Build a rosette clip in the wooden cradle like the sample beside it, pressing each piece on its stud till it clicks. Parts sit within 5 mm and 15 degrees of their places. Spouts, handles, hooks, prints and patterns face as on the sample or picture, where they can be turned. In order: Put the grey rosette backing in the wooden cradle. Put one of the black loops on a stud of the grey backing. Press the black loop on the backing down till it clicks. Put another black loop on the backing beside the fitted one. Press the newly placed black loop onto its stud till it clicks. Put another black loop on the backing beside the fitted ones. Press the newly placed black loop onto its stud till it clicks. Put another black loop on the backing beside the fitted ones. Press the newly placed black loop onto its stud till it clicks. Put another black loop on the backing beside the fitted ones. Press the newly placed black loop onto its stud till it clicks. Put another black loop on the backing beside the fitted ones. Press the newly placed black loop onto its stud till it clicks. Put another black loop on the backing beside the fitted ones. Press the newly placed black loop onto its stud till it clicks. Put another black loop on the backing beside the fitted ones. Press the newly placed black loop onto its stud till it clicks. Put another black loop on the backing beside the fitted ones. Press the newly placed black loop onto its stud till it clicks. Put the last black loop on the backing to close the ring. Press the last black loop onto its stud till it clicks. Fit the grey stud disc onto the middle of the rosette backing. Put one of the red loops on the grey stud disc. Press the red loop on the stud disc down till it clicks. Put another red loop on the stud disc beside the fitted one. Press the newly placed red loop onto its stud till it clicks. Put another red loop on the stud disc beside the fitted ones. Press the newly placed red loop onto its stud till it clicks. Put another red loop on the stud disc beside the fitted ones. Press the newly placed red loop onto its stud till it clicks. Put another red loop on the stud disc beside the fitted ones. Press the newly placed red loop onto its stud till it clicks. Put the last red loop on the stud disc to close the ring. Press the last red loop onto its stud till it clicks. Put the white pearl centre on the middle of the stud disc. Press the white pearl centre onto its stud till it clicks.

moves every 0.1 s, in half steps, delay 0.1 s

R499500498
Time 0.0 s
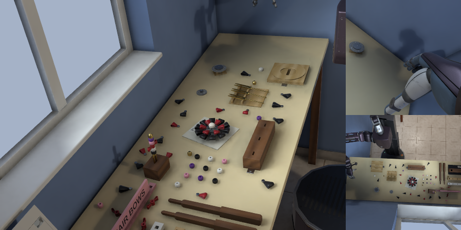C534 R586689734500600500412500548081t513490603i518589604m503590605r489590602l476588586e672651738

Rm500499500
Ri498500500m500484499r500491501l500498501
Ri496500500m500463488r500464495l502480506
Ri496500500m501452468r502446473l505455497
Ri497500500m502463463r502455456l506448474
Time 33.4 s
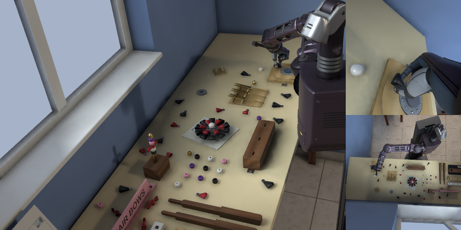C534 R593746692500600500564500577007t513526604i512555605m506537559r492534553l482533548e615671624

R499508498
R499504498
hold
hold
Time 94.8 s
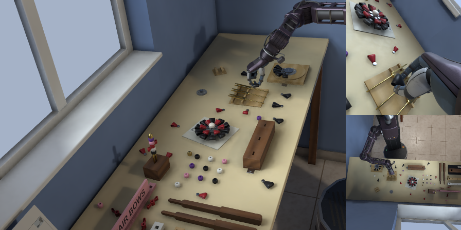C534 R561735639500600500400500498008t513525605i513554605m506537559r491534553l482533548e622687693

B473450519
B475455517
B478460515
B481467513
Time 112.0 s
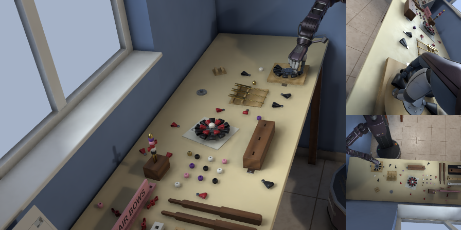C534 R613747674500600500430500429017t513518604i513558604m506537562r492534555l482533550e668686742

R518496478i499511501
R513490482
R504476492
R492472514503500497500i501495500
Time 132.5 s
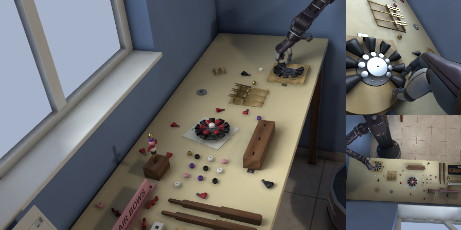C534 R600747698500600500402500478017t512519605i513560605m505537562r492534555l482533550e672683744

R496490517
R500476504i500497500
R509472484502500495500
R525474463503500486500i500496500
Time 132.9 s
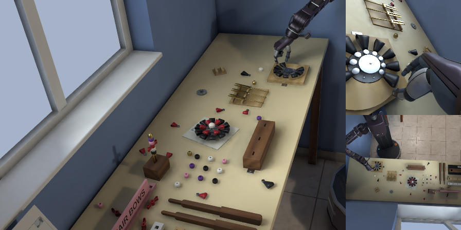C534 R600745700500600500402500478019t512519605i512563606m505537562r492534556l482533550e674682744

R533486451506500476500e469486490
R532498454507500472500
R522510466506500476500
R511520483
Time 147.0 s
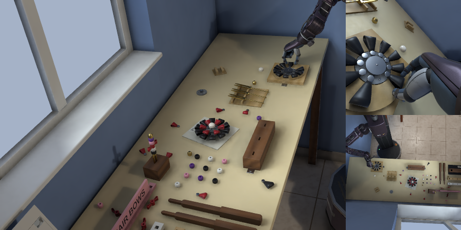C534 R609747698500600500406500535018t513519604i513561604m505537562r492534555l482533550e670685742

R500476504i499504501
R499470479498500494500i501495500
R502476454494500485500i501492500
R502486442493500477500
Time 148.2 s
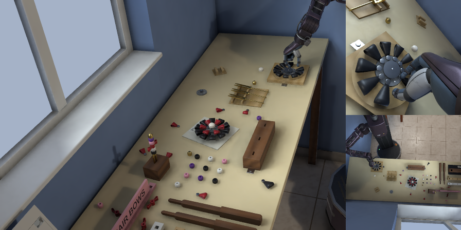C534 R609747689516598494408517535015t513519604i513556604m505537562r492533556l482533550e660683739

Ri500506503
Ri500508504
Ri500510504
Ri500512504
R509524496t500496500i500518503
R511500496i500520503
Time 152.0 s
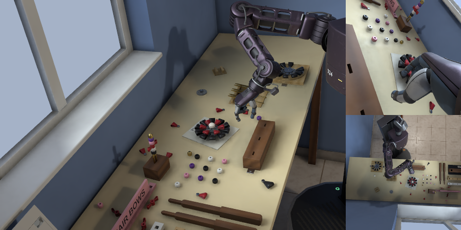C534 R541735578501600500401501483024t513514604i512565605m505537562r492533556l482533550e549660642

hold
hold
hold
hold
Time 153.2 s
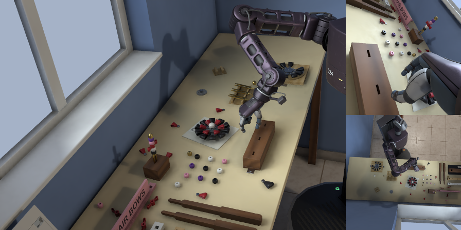C534 R543735559501600500404501473024t513514604i512565605m505537562r492533556l482533550e547658621

R516504383499482503500e513516403
R516508383499482503500e517520408
R516512383498482501500e518538412
R517522385498482501500e517562421
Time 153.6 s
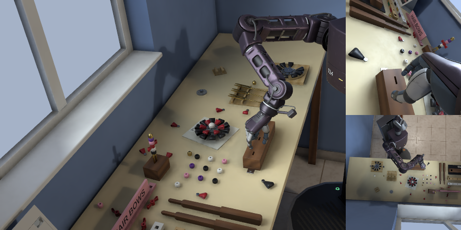C534 R546736536500600501408500462024t513514604i512565605m505537562r492533556l482533550e550661603

R514532394498484501500e515584437
R509544422498486501500e511594455
R506550453498488501500e509590478
R503536480e503560497
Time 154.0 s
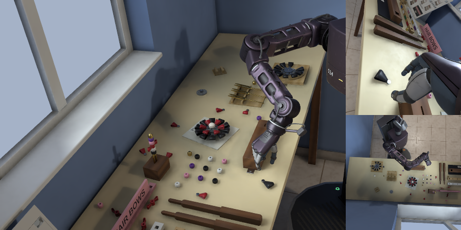C534 R549742516501600500412501452024t513514604i512565605m505537562r492533556l482533550e553674589

hold
hold
hold
R500500500
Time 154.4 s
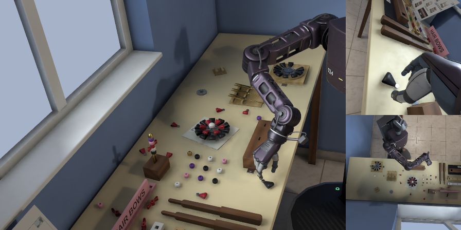C534 R549746513500600500414500449024t513514604i512565605m505537562r492533556l482533550e553682589

hold
hold
R503512486499496503500t500504500i500495500e505522492
R503524473498492505500e510540488
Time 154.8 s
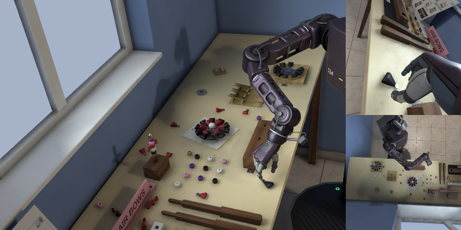C534 R549746513500600500414500449024t513514604i512564605m505537562r492533556l482533550e553682589

R503532475i500495500e512552491
R502526489t500504500i500495500e509540495
R502520499t500504500i500495500e504530505
R501512502t500504500i500495500e503520501
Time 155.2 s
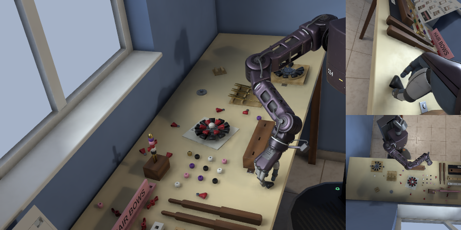C534 R549752509498600499416498446016t513519604i513558605m505537562r492533556l482533550e555690587

Rt500504500i500494500e501520508
Rt500504500i500494500
Rt500504500i501494500
Rt500502500i501497500
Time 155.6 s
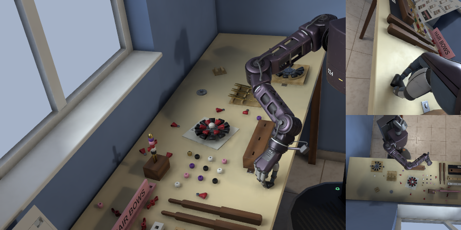C534 R549753509498600498416498446009t513523605i513553606m505537562r492533556l482533550e556694588

Rt500502499i501496498r500500499
Rm500500498r500501498l501500499
Rt500505499i500495499r500500498l501500498
Rr500500498
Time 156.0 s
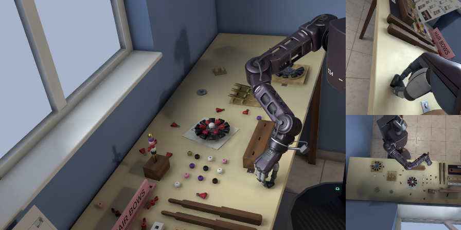C534 R549753509498600498416497446009t513522604i513551605m505537561r492534554l482533549e555694588

hold
R503498501
hold
hold
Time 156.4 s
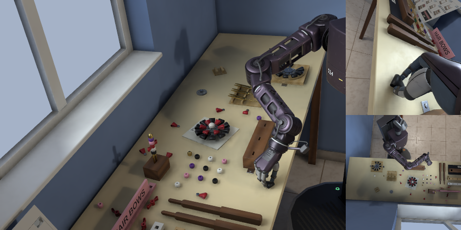C534 R549753509498600499416497446008t513523605i513551606m505537560r492534553l482533548e555694588

hold
R502482499e500508504
R503462501500498500500e496506508
R500442511500486500500
R497432525500474500500e471456543
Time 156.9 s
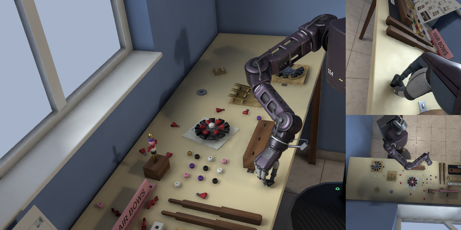C534 R549750509498600499416497446008t513523605i513551606m505537560r492534553l482533548e555694589

R491434550500464500500e461444572
R492444576502460499500e461450594
R497458595502458499500e466466613
R503468604502458499500
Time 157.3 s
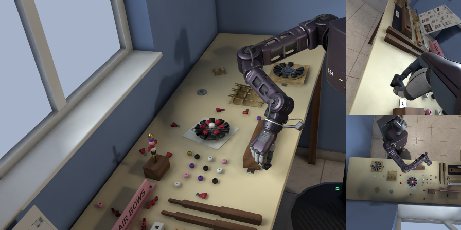C534 R548738518498600498429498430008t513523605i513551606m505537560r492534553l482533548e549686601

R509478610499458498500
R513482613501458497500
R518486615502460499500
R522488616502460499500
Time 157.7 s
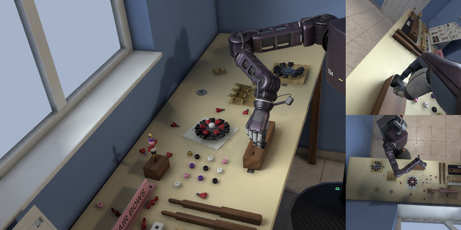C534 R548733539499600498451498413008t513523605i513551606m505537560r492534553l482533548e545682626

R527490616502460499500
R527492618501462497500
R529496617502464499500
R530496615502466499500
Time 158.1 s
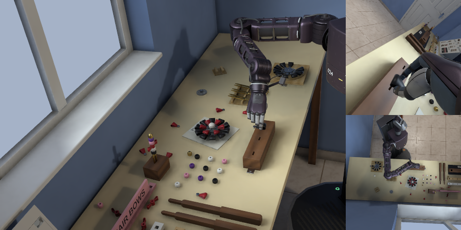C534 R552731558499600498472498404008t513523605i513551606m505537560r492534553l482533548e550679651

R534498613502466499500
R537496614501466497500
R539498614501468497500
R539498614504470499500
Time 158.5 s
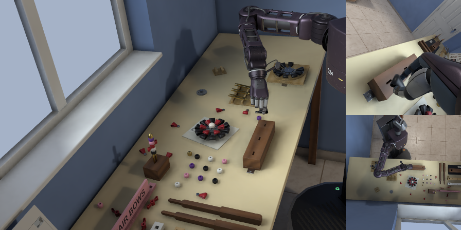C534 R559730584499600498498498400008t513523605i513551606m505537560r492534553l482533548e563677673

R540500613504472499500t502504499m500500499r500501499
R540500613502474499500
R544502612502476499500
R544502612502476499500
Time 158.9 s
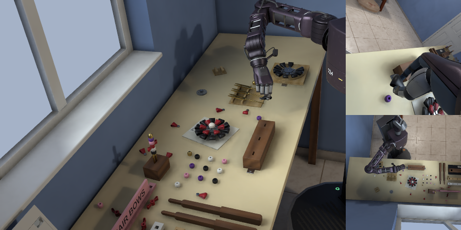C534 R566729606499600499516499401008t514523605i513551606m505537559r492534552l482533548e583678690

R546502611503476497500
R548502610503478497500t499504499e623508533
R550504610502480499500e624512522
R552504609502482499500e619498515
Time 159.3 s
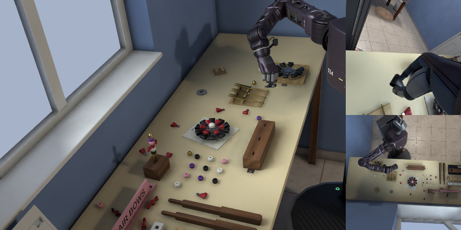C534 R575729627500600499531499405008t514523604i513551606m505537559r492534552l482533548e606679699

R553504608501484497500
R553506608503484497500e599450497
R555506607502486499500e590432490
R559508606504488499500e573418483
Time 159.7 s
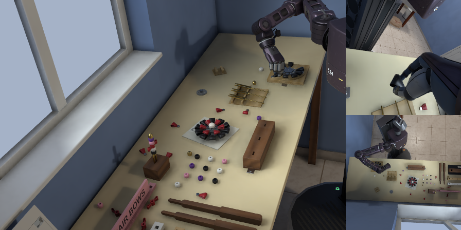C534 R583730645499600498540499408008t513523604i513551606m505537559r492534552l482533548e629677701

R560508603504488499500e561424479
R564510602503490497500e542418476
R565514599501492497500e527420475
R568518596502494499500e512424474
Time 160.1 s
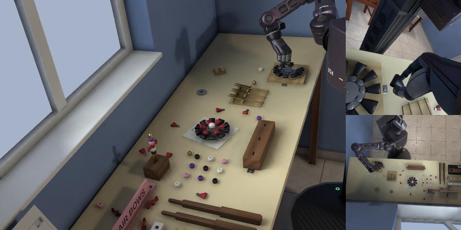C534 R595731666499600499548499412008t513523604i513551606m505537559r492534552l482533548e641661697

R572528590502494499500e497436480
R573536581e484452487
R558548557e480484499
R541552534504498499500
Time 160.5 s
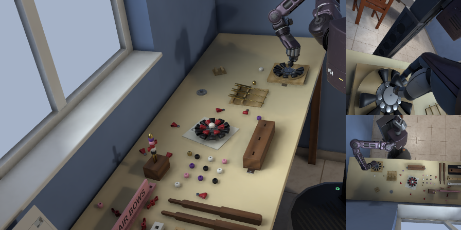C534 R608736684499600499551499414008t513523604i513551606m505537559r492534552l482533548e642649693

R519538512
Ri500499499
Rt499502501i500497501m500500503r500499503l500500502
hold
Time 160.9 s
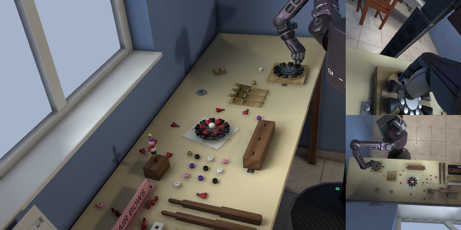C534 R615744690500600500552500415002t513527604i514547605m505537559r492534552l482533548e640650694

Rt499503501i500496500
Rt500501500i500498499
R499496498t500493500i499513500
R499492498
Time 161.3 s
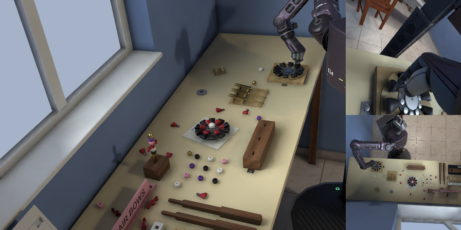C534 R615744690500600500552500415000t512529605i514542605m505537562r492533555l482533550e640650694

R494490496500494500500
R490490495500484500500
R483492494500476500500
R481492494500472500500e472496504
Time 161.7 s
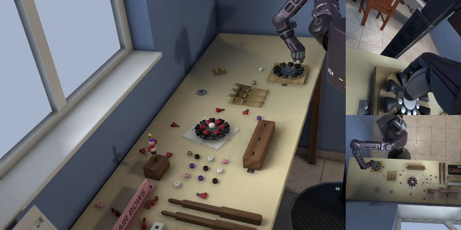C534 R615743690500600500556500417012t512522605i513556606m505537562r492533555l482533550e640649693

R481494494500474500500e465488503
R485494495500478500500e467490502
R490498495500488500500e479494501
Re492500501
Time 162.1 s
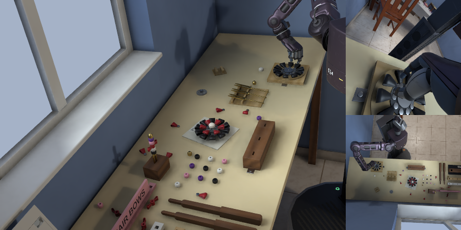C534 R611741689500600500569500428013t512521605i513557606m505537562r492533555l482533550e634648694

hold
hold
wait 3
R496498495
hold
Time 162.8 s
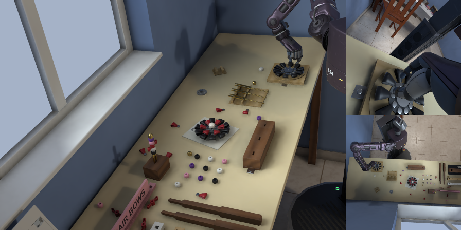C534 R611741689500600500570500429013t512521605i513557606m505537562r492533555l482533550e633648694

hold
hold
R506506500499490498500
R511510502499484498500
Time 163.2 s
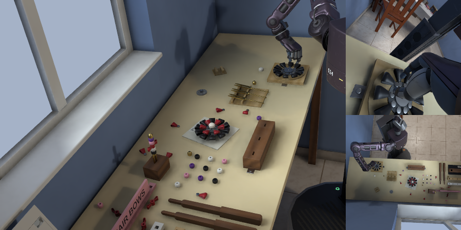C534 R611741689500600500570500429013t512521605i513557606m505537562r492533555l482533550e633648694

R517514504499478496500
R515514505499480496500
R511516502499486498500
R504518499
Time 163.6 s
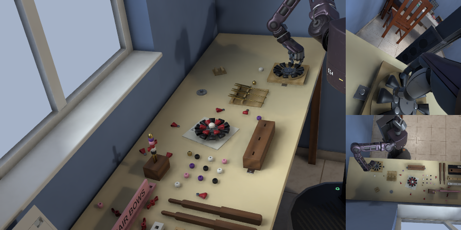C534 R614744690502600499579498439013t512521605i513557606m505537562r492533555l482533550e632649695

R499516498
R499512498
hold
hold
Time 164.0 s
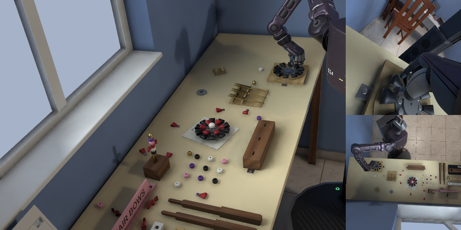C534 R614747690502600499580498440012t512522604i513557606m505537562r492533555l482533550e630650695

hold
R497502499t500505500i500493500
hold
R497504499i500493499
Rt500501500
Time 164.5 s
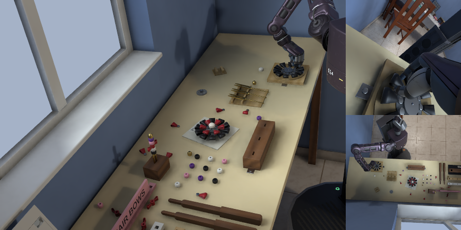C534 R614747690502600499580498440007t512525605i513553606m505537562r492533555l482533550e630651696

Rt501503499i501495498m500500499r500501499l500500499
Rm500500498
Ri501497499r500500498l500500498
Rm500500498
